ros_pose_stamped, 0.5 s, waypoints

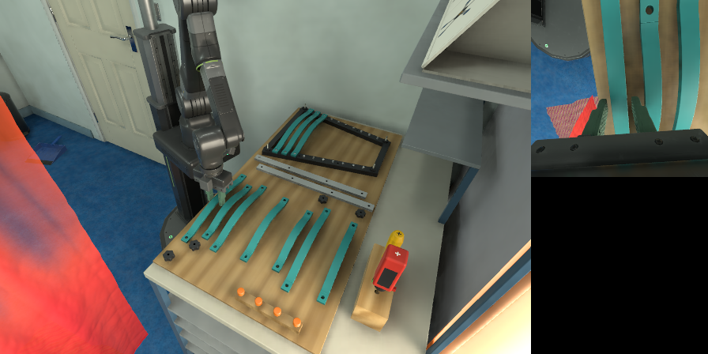R 417 -181 40, 0 0 -100, 95 30 0, 34. Base. Camera 1010 -538 745, -53 52 -67, 69 72 1
pose: {position: {x: 0.4172, y: -0.1814, z: 0.0399}, orientation: {x: -0.591, y: -0.807, z: -0.001, w: 0.001}}
gripper: {position: 0.0342}
base: {forward: 0.0000, left: 0.0000, turn_left: 0.000}

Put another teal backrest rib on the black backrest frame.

pose: {position: {x: 0.4175, y: -0.1814, z: 0.0471}, orientation: {x: -0.591, y: -0.807, z: -0.001, w: 0.001}}
gripper: {position: 0.0002}
base: {forward: 0.0000, left: -0.0001, turn_left: 0.000}
